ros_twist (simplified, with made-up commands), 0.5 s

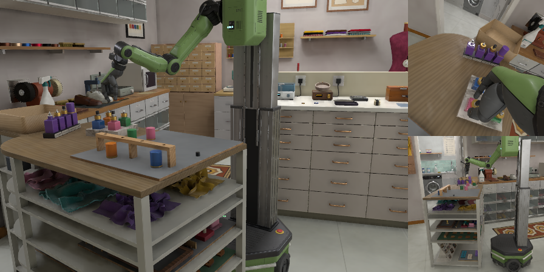R 582 -385 1063, 11 27 -96, 12 -96 -25, 12, tips 15 27 125, 15 66 125, 6 43 74, -10 40 66. Base. Camera 1655 837 1260, -81 -54 -24, -55 83 -2

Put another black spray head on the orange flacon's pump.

twist: {linear: {x: -0.099, y: -0.096, z: -0.043}, angular: {x: -0.05, y: 0.11, z: -0.71}}
gripper: {position: 0.012}
thumb: {thumb_x: 0.000, thumb_y: 0.000, thumb_z: 0.000}
index: {index_x: 0.000, index_y: 0.000, index_z: 0.000}
middle: {middle_x: 0.000, middle_y: 0.000, middle_z: 0.000}
ring: {ring_x: 0.000, ring_y: 0.000, ring_z: 0.000}
cmd_vel: {linear: {x: 0.000, y: 0.000}, angular: {z: 0.000}}
